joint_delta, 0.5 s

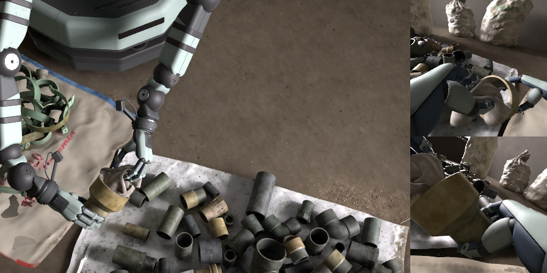R joints 61 39 55 31 -37 -33 -37, 619 -321 39, 17 59 -79, 95 13 30, 61, tips 13 4 105, 17 78 105, 3 78 105, -10 71 102. L joints 80 -12 48 56 -6 26 4, 583 -221 114, 12 -83 -54, -99 -11 -5, 28, tips 13 -19 104, 18 -60 105, 3 -60 105, -10 -60 102. Torso joints 7. Camera 1270 -481 1555, -41 30 -86, 49 87 7

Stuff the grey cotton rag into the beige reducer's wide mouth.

R500500500500500500501485t503529496i499482499m500490499r500500500 L557610534713468513544501t500501500i500499500m500500500r500499500
